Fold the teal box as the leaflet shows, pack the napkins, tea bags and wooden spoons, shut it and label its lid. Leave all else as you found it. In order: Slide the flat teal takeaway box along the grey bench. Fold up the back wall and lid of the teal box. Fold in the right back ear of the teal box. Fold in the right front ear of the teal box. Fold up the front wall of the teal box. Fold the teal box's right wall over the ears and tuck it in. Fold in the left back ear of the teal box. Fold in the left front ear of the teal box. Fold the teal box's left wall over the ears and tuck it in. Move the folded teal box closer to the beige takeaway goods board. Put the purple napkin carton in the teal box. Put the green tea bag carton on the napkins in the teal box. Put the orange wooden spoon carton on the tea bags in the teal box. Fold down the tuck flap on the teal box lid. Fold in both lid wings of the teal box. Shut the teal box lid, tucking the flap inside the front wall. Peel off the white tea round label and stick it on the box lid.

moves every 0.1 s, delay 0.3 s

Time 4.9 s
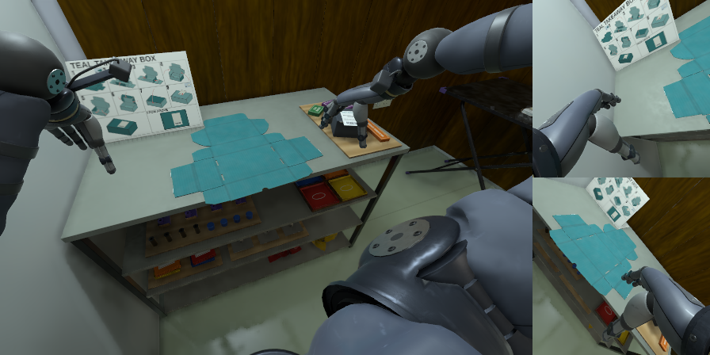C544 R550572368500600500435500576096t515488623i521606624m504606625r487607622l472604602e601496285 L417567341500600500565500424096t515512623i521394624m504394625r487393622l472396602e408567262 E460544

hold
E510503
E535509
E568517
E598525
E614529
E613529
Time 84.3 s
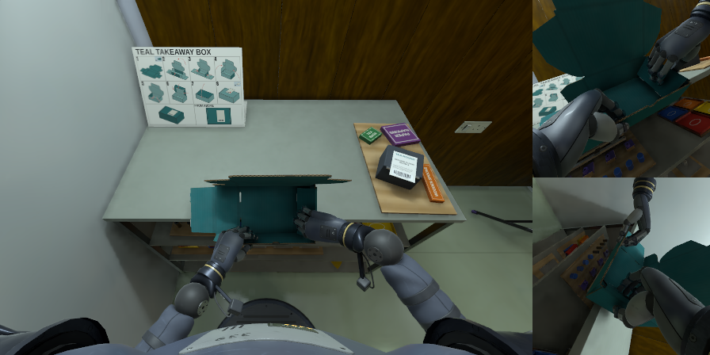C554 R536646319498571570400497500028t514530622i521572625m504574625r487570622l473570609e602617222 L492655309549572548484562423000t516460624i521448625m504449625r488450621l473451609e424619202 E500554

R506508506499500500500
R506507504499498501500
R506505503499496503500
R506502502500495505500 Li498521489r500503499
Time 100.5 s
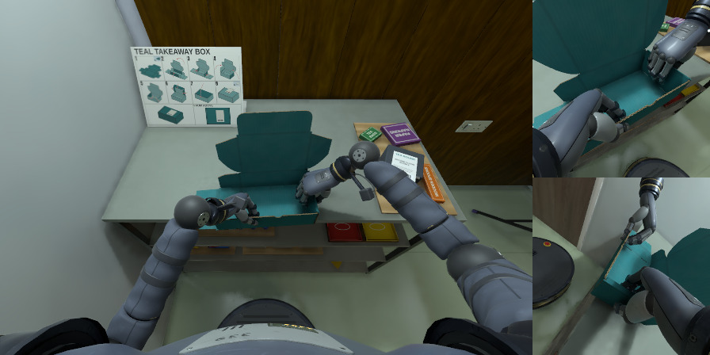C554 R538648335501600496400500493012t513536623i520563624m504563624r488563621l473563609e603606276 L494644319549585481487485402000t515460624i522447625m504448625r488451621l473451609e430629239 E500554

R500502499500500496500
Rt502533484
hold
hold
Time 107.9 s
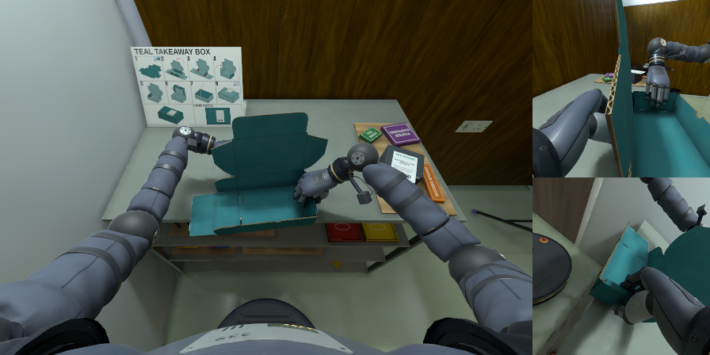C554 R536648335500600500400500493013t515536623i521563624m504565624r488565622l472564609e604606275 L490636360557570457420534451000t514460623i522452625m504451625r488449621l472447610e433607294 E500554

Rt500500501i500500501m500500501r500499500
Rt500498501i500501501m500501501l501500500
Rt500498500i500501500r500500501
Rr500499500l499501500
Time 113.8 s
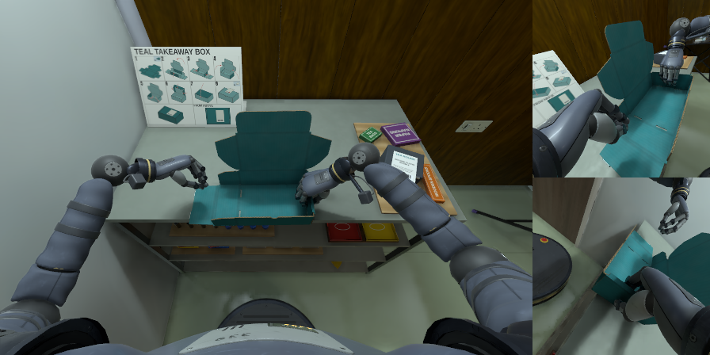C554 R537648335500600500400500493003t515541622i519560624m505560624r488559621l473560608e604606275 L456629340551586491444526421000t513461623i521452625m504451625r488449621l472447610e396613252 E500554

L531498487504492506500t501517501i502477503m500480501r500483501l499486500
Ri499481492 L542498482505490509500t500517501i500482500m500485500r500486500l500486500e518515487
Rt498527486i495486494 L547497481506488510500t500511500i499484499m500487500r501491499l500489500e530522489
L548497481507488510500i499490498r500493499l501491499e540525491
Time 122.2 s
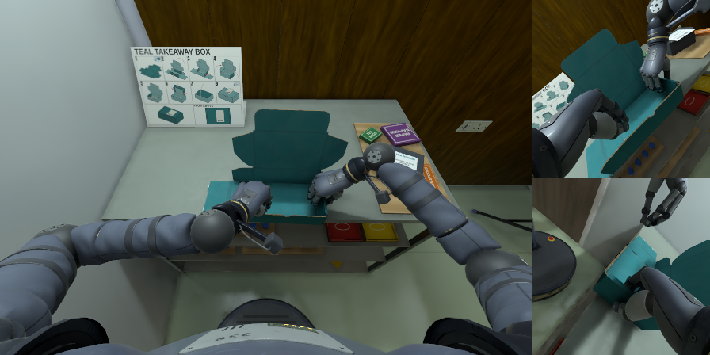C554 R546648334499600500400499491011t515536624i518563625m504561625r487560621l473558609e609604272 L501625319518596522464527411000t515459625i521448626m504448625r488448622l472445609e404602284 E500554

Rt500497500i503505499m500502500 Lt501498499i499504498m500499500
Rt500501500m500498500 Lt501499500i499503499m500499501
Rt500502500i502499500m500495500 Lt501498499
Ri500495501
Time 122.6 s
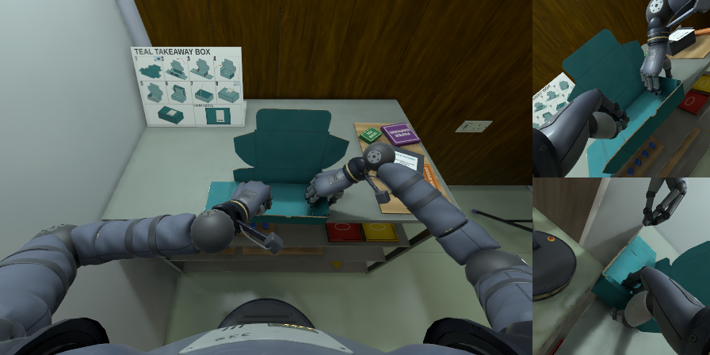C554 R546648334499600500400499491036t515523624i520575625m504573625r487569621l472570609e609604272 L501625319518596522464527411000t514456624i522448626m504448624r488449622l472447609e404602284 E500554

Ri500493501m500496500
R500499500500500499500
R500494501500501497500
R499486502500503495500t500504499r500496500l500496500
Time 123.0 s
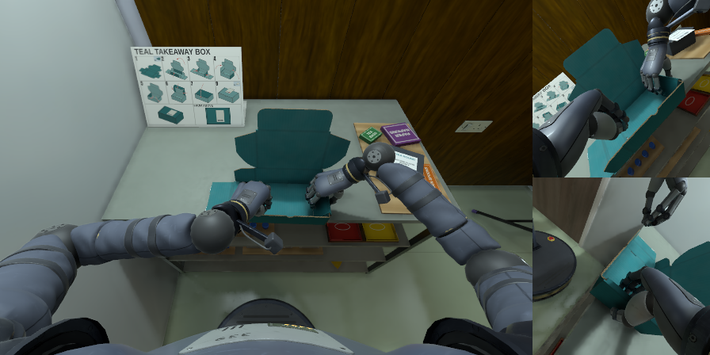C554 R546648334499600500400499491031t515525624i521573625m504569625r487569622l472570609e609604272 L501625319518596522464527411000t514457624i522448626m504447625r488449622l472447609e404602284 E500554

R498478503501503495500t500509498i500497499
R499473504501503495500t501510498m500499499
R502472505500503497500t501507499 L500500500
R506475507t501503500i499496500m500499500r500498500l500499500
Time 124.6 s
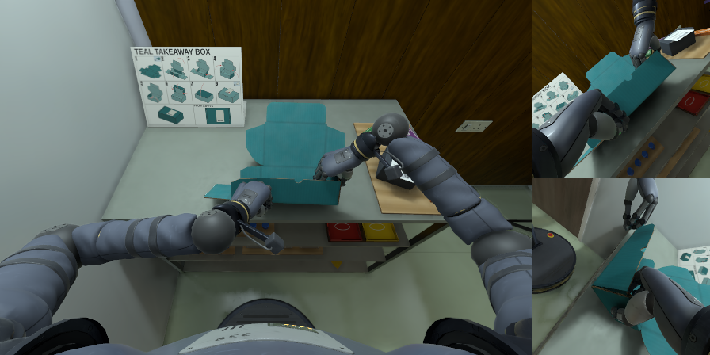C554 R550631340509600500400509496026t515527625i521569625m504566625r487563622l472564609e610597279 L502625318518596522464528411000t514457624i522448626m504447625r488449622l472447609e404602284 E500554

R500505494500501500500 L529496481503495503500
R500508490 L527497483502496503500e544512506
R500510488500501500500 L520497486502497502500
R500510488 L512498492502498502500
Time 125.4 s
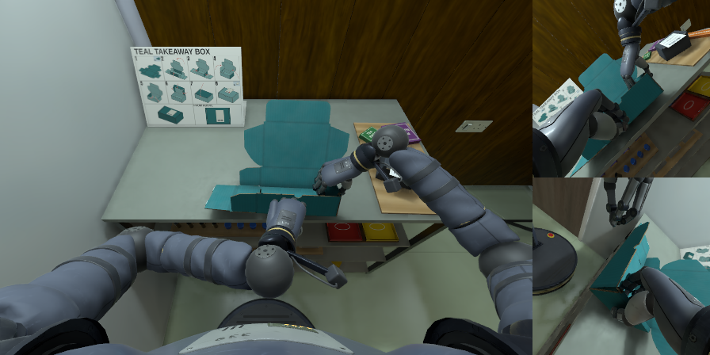C554 R550636334509600500400509498026t515527625i521569626m504567626r487563622l472564609e612599274 L519622307509595530472531409000t514457624i522448626m504447625r488449622l472447609e433613287 E500554

R499514492500502500500 L500500500
R500514493
R500513494
R500510496500501500500
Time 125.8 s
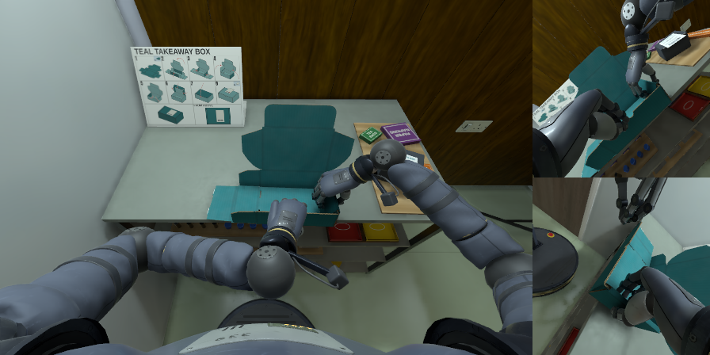C554 R550643330509600500400509501026t515526625i521569625m504567626r487563622l472564609e614601269 L519622307509595530472531409000t514457624i522448626m504447625r488449622l472447609e434613287 E500554

R500506497
R500503499
hold
hold
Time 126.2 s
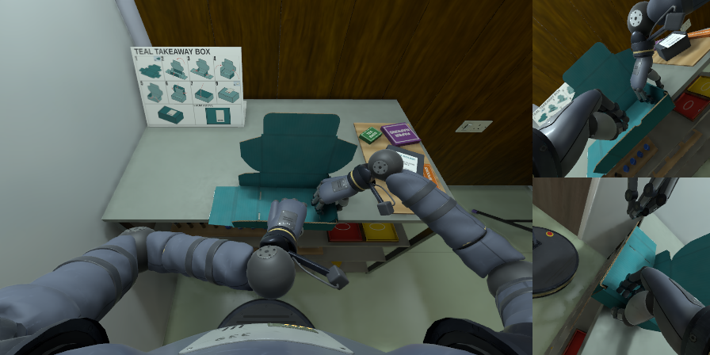C554 R550647328509600500400509502026t514527625i521568625m504567626r487563622l472564609e614602267 L520622307509595530472531409000t514457624i522448626m504447625r488449622l472447609e434613287 E500554

R501500501500500501500t501505499i500498500m500499499 Lt501497499
R502500501500501502500t502517495i500492498m500495498r500498499
R503500501500502503500t504531488i500485495m500491496r500496499
R504500501500501504500t505538482i499481493m501489496r501493498
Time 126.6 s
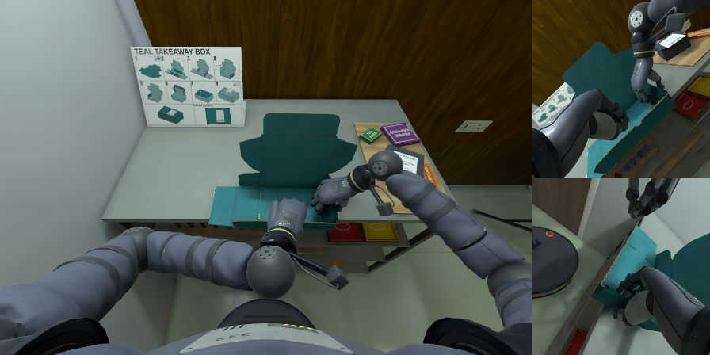C554 R550647328508600500400508502026t514527625i521568625m504567626r487563622l472564609e614602266 L520622307509595530472531409000t514457624i522448626m504447625r488449622l472447609e434613287 E500554

R504500501500501505500t504532484i499481493m501489496r501492497
R504500500500501504500t503530485i499479492m501488495r501492497l500498500
hold
R501500500500500501500t502528486i500478492r500494498l500499500
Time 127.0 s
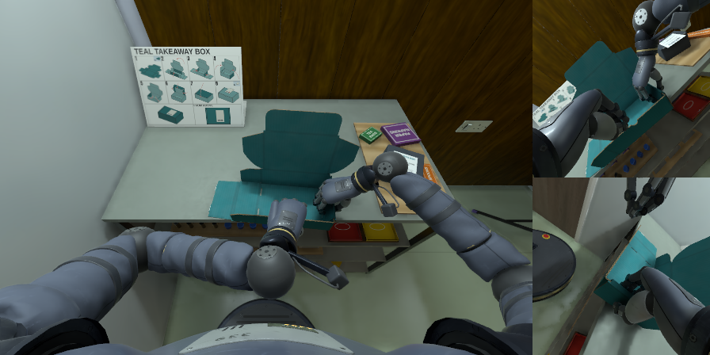C554 R551647328503600500400503503012t516537622i521565625m504564625r488562621l472564609e615602265 L519622307509595529472531409000t514457624i522448626m504447625r488449622l472447609e434613287 E500554

hold
hold
hold
hold
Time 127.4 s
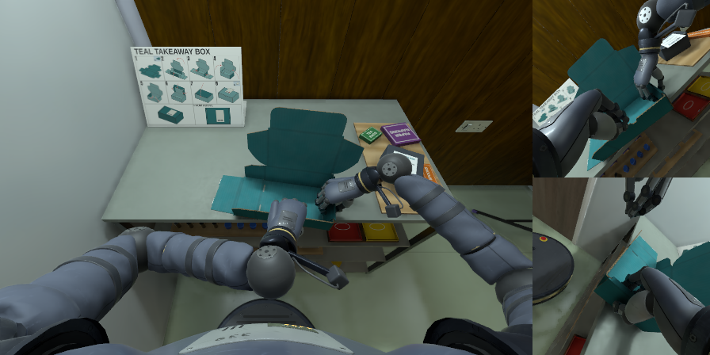C554 R552648328500600500400500504011t517537622i522565625m505563624r487560621l472562609e616602263 L519622307509595530472531409000t514457624i522448626m504447625r488449622l472447609e434613287 E500554

hold
R498500502500497500500 L497501502499499498500t500499499i500501499m500499500r500498500l500499501
R496500505500494500500t500529486m500489496r501494498 L493502504497498495500t500507500i500494500m500493500r499492500l499493501
R495499507500493500500 L489504507495496491500t500515500i500486501m500487500r500486500l499487500
R495499507500492500500 L485506509494495488500t501517500i500483500m500486500r500484500l500486500
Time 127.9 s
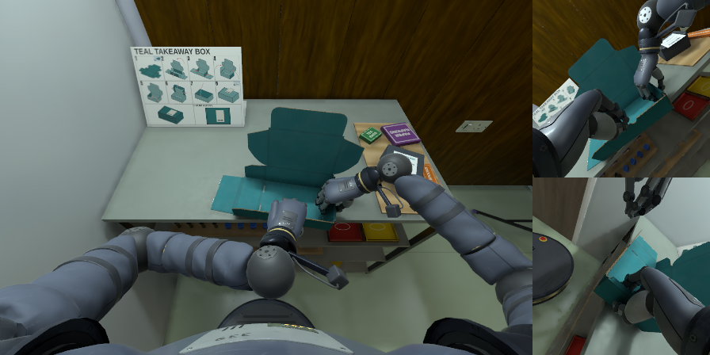C554 R552648328500600500400500504011t517537622i522565625m505563624r487560621l472563609e616602263 L519622307510595529472531409000t514457624i522448626m504447625r488449622l472447609e434613287 E500554

R495500507500492500500 L483507510493495487500i499489499r500491500
R495500507500493500500 L483507510493495487500t501505500r500495500l501494500e468497486
R495499507500493500500t499529486i498478491 L483507510493494487500t500501501e468496486
R496500506500494500500 L483507510493494486500
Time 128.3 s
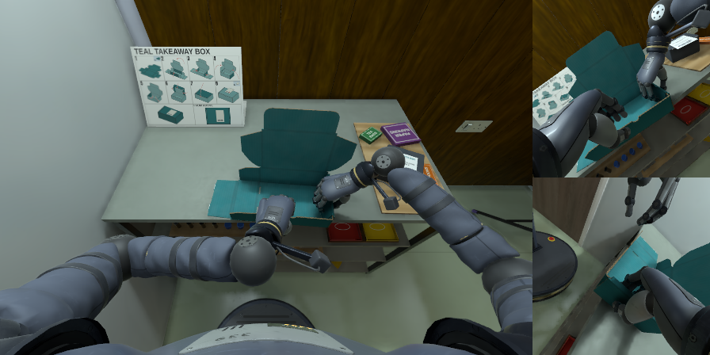C554 R550647331500600500400500492011t517537622i522564625m505562625r488559621l472563609e613602268 L515624310522595523482527405023t515472624i522434626m504434625r487434622l472433610e426614283 E500554

R498500504 L484507510493494487500
L484507509494495488500
Rt498528486 L488505507495496490500
L492503505497497494500
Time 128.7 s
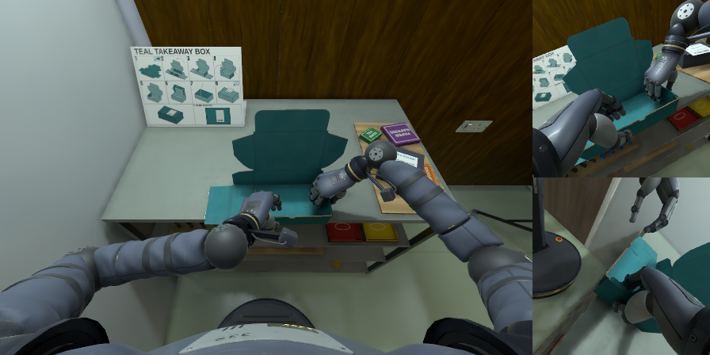C554 R548648334500600500401500483011t517537622i522564625m504562625r488559621l472563609e610602273 L508627314539591515495519402029t515475625i521431625m504431625r487431622l473429610e412613276 E500554

L496502502498499497500
hold
L500500500
R500499499500499500500
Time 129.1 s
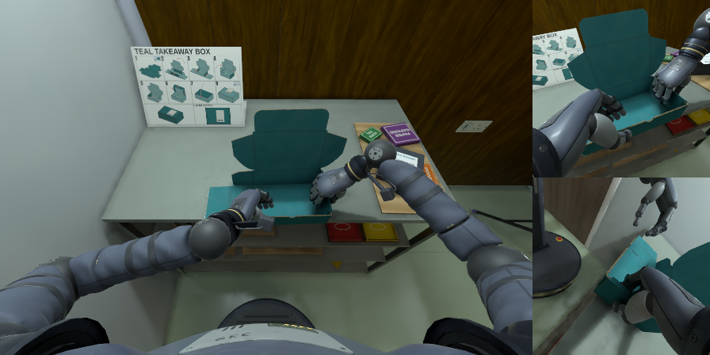C554 R548647334500600500401500483011t517537622i522564625m504562625r488559621l472563609e609602274 L504629317549586512502512401028t515475625i521431625m504431625r487431622l473429609e403611270 E500554

hold
R500500500 L500501500
L500508501
Rt497528487m500490495r501494498 L500517502
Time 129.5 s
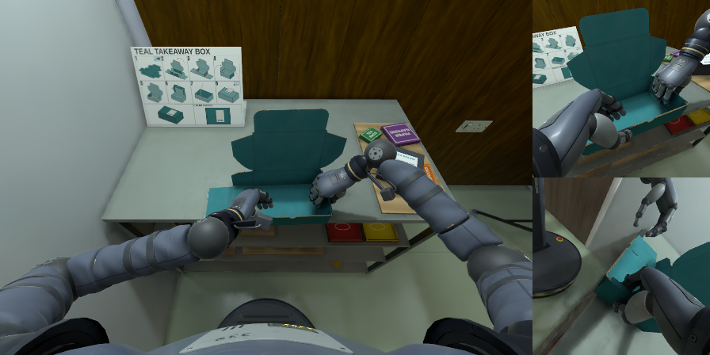C554 R548647334500600500402500483011t517537622i522564625m504562625r488559621l472563609e609602274 L504629317550586511502512401028t515475625i521431625m504431625r487431622l473429609e402610270 E500554

L500524503e499502495
L500525503499500500500e499502495
L500523503e500502494
L500520502499499500500e501502495
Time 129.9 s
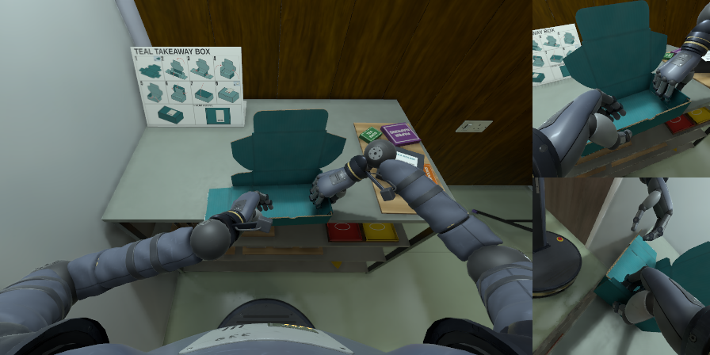C554 R548647334500600500402500482011t516537622i522564625m504562625r488559621l472563609e609602274 L504634318550586511501512401028t515475625i521431625m504431625r487431622l473429609e402611269 E500554

L500512501e501502497
hold
hold
Lt500494499i500503500m500504500r500505500l500504500
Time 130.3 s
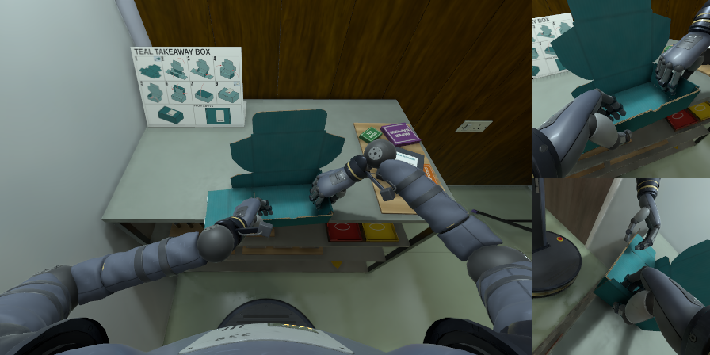C554 R548648334500600500402500483011t516536623i522563625m504562625r488560621l472563609e609602274 L504644319550586510502510401028t515475625i521431625m504431625r487431622l473429609e402612267 E500554

Li500504500r500506500l500505500
Lt500494500m500505500r500506500l500505500
Li500504500m500505500r500506500l500505500
Lt500497500i500504500m500505500r500506500l500506500
Lt500501500i500504500m500505500r500506500l500506500
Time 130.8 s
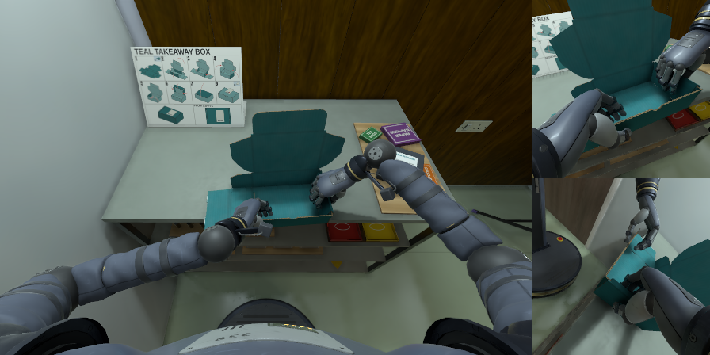C554 R548648334500600500402500483011t516536623i522563625m504562625r488560621l472563609e609602274 L504644319550586510502510401022t515471624i521434625m504434625r487435622l473432610e402612266 E500554

Li500504500m500505500r500506500l500506500
Li500504500m500505500r500506500l500506500
Rt497528487r501493497 Li500504500m500505500r500505500l500506500
Li500504500m500505500
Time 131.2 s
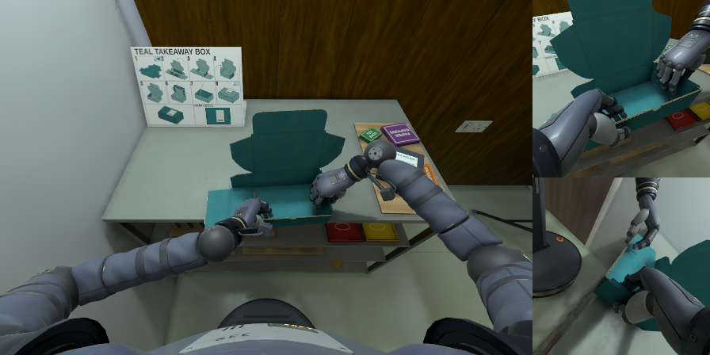C554 R548648334500600500402500483011t516536623i522563625m504562625r488560621l472563609e609602274 L504644319550586510502510401014t515468624i521439625m504440625r487442622l473439610e403612266 E500554

Li500505500m500505500
Li500505500m500503500
Li500505500
Lt501488497i500504498m500502499
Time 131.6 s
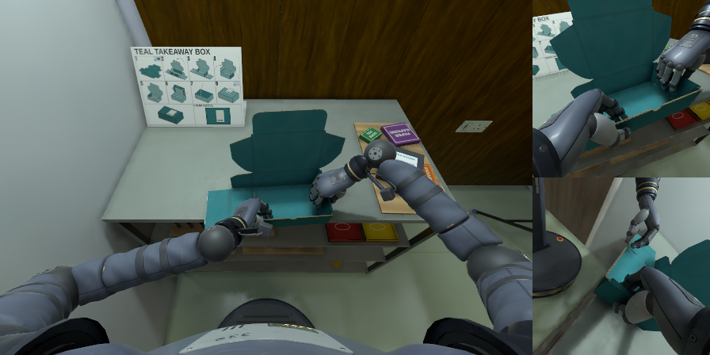C554 R548648334500600500402500483011t516536623i522563625m504562625r488560621l472563609e609602274 L504644319550586510502510401010t515470625i521443625m504447625r487449622l472446610e403612266 E500554

Lt500494500i500502500m501500500
Lt501493498i500502499m500501499r500504500l500504500
Lt502481493i499511496m501506497
L500500500t505467484i498518491m501510495
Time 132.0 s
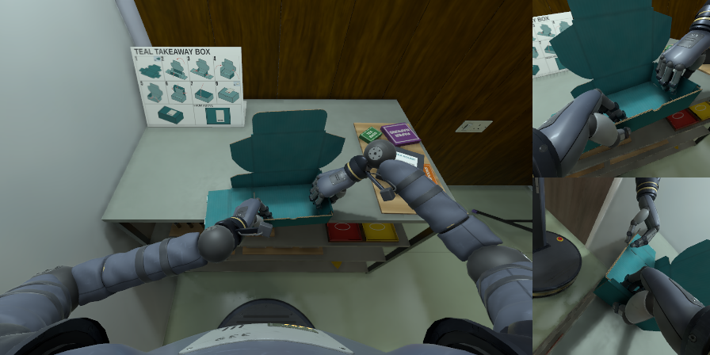C554 R548648334500600500402500483011t516536623i522563625m504562625r488559621l472563609e609602274 L504644319550586510502510401003t515468624i521450625m504450625r487449622l473447610e403612266 E500554

Lt505463480i498520489m501511494r502507496
Li498520489m500511494r502507496
Lm499512494
Lr501506497
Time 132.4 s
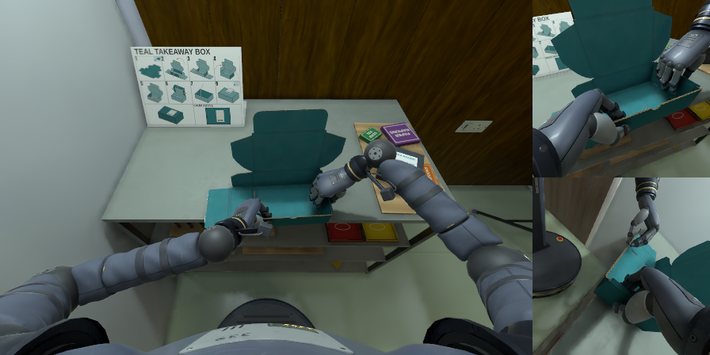C554 R548648334500600500402500483011t516536623i522563625m504562624r488559621l472563609e609602274 L504644319550586510502510401000t515464623i521451625m505451625r487451623l472450610e402612266 E500554

R499500499500500500500t497521491i498484493m501493496r500495498
R497500499500502500500t499507498i499494498m500497499r500498499
R495499498500503500500t500499500i500501500m500501500r500501500l500501500
R495499500500505500500t500499499i501503500m500502500r500502500l500503500
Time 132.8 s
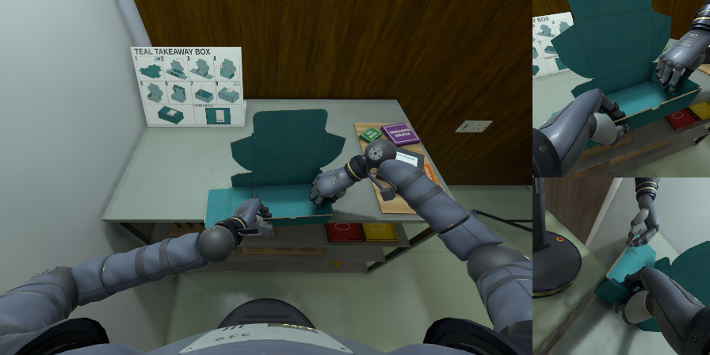C554 R548647334500600500401500483011t516536623i522563625m504562624r488559621l472563609e609602274 L504644319550586510502510401000t515463623i520451624m505452625r488452622l473451610e402612266 E500554

R496501502500506501500t500501499m500503500r500503500
R498502504500507501500 L501500501496500500500
R498502505500507500500i500499500 L501500502493500500500
R498502504t501505499i500498500 L500499503490500499500
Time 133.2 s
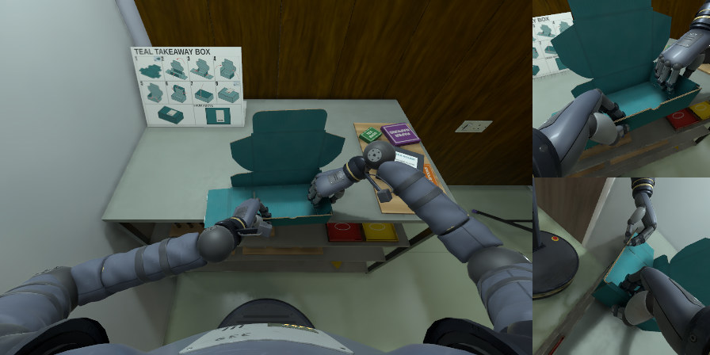C554 R547647334500600500401500489019t515530623i522565625m504564624r488561621l472565609e609603273 L504644319550586510502510401000t515463623i520451624m505452625r487452622l473451610e402612266 E500554

Rt500500501i499502501m500501501r499501501 L500500503488500499500
R499501501t501504499i499501500m500500501l500499500 L500500504487500500500
Rt501509498i499498499m500499499 L500500503487500500500
Rt501509498m500498499r500498499 L500500502489500499500
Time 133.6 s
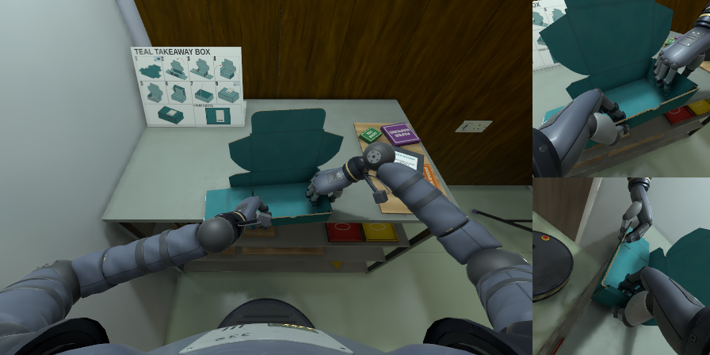C554 R546648336500600500400500496021t515529623i522564625m504565624r488564621l472566609e609603273 L504644319550586500502499400000t515464623i520452624m505452625r487452622l473451610e402611269 E500554

Ri500498500l500499500 L500500502491499499500t506463480i498519491m500512493
hold
Rr500499500 L500499501498500500500
Rt501505499i500501500
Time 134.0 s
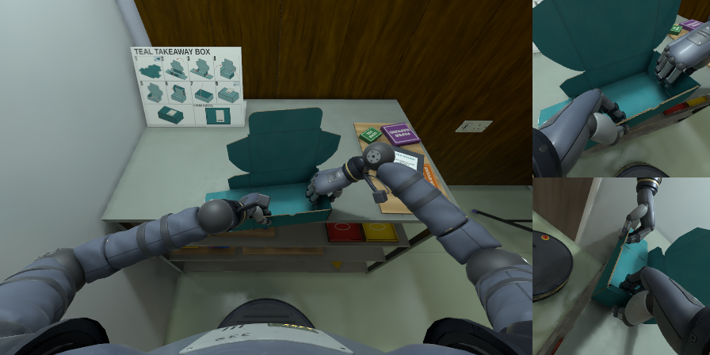C554 R546648336500600500400500496018t515530623i521564624m504565624r487564622l472565609e609603273 L503644320551585485502482402000t515464623i520452624m505452625r487452622l473451610e403609274 E500554

Rt501503499
Rt501501500i500502500m500501500 L501501499
R498500500500498499500 L501501499501500501500
R497500499500497498500t501503500 L502500498503500501500
R497500499500497498500t501506499i500499500m500499500 L502499497504500501500
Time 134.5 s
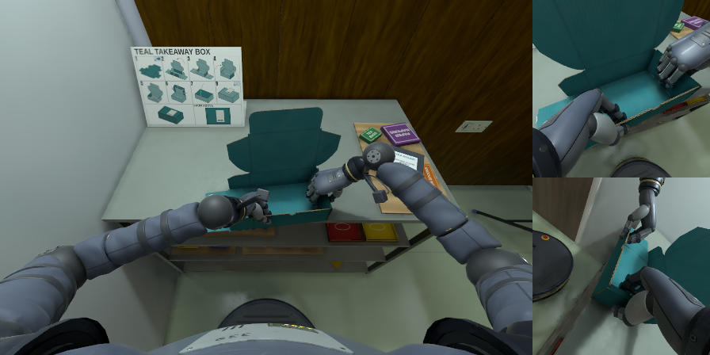C554 R546648336500600500400500496019t514530623i521564624m504564624r487564622l472564609e609603273 L503644320551584483502479402000t515464624i521452625m505452625r487452622l473451610e404608275 E500554

R498501499500497498500t501511498i500497500m500498500 L502500497504500500500
R499501500500498499500t503524492i499491498m500495499r500497499
R499500500500498500500t505537484i499484495m500491497r501495499
R500499499500497501500t505539481i499484493m500491496r501495498 L501499500500500500500
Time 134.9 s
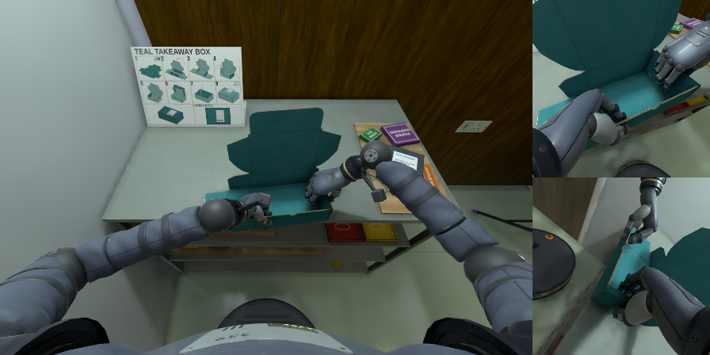C554 R545648336502600500400502493023t515527624i521565625m504565624r487564622l472564609e608603274 L504644320550585487502483401000t515464624i521452625m505452625r487452622l473451610e404609274 E500554

R499499498500497503500t506536482i500486494m500491497l500498500
R499498498t506531484i500488495r500498499l500497500
R500498499499499503500t506531484i500487495m501493498l500497500
L503500501
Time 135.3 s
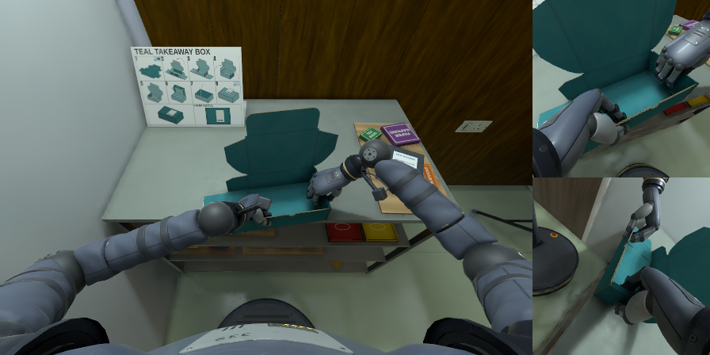C554 R547648336504600501401504489004t514538622i520556623m504558622r488560620l472564609e608603275 L503644319550586488502485401000t515464624i521452625m505453624r488453621l473451610e403609273 E500554

R498499499i499486494 Lt506462479r501504498
hold
Rr500498500
hold
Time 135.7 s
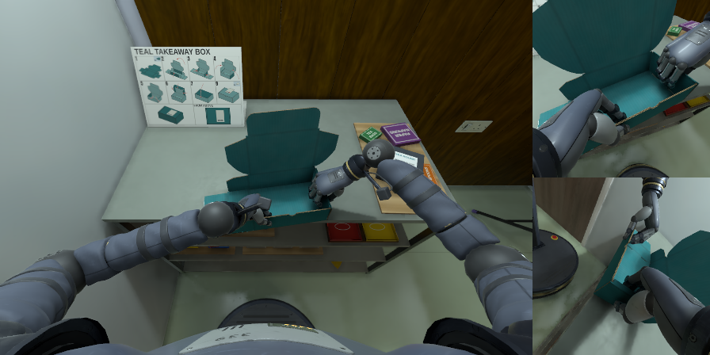C554 R547648336500600500401500488003t514539622i521557623m504558623r488559620l473561609e609603274 L504644319550586488502486401000t515464624i521452625m505453625r488454621l473451610e404609273 E500554

hold
Rt504524489i499490496m500495498r500498499 Lt503479492i498509496m500505497r500502499
Rt504519492i500493497m500496498 Lt500499500i500501500m500501500r500501500
Rt503515494i500494498m500497499r500499500 Lt500501500i501499500m500499500r500498500l500498500
Rt503513495i500496498m500498499 Lt501502500i501496501m500497500r500497500l500497500
Rt502511497i500497499m500499500 Lt501502499i500495500m500495500r500495500l500495500
Rt502509497i500497499 Lt501505499i501485501m500488500r500488500l500488500
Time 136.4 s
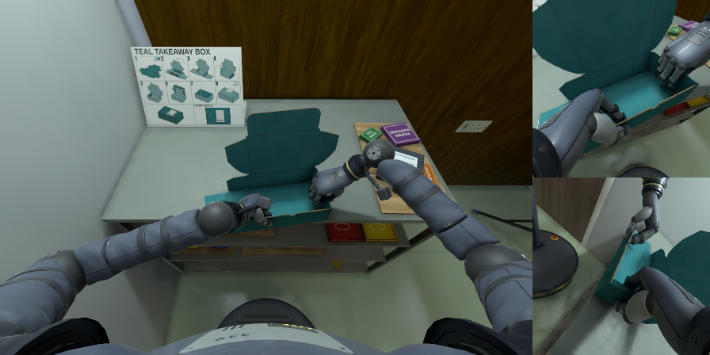C554 R547648336500600500401500487004t515538622i521557623m505558623r488559620l473561609e609603274 L504644319550586488502486401000t515467624i521452625m505452625r488453622l473451610e404609273 E500554

Rt502510497i500495499m500496499l500498500 Lt501509499i501479499m500487500r500484500l500488500
Rt502509498 Lt500505501i500484499m500489501l500493500
Rt501508498l500498500 Lt500500501i499493500m499494501l500493500
Lt500496501i499500501
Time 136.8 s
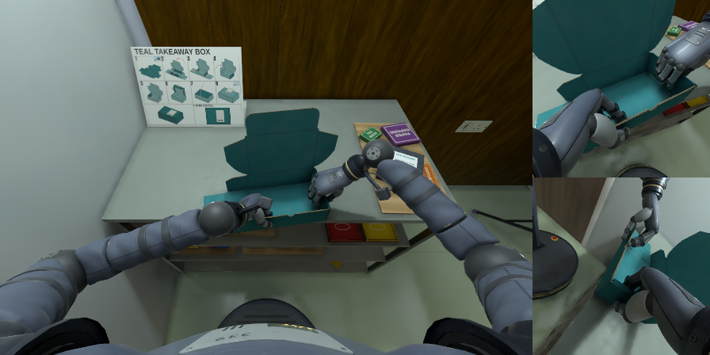C554 R547648336500600500401500487005t515538623i521558624m505559624r488559621l473561609e608603274 L504644319550586488502486401012t515471624i521445626m505444625r488444621l473441610e404609274 E500554

Rt501509497r500498499l500498500
hold
Rl500499500
Rr500499500l500499500
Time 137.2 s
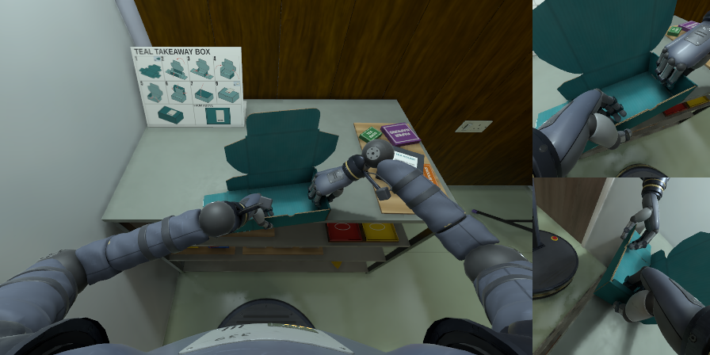C554 R547648336500600500401500487005t515538623i521558624m504558624r488559621l472559609e608603274 L504644319550586488502486401023t515473625i521434626m504435625r488435621l473433610e404609274 E500554

L500495500t500506500i500494500m500493500r500493500l500494500
L500486500e499495508
L501477500e500493512
L501471500501500501500
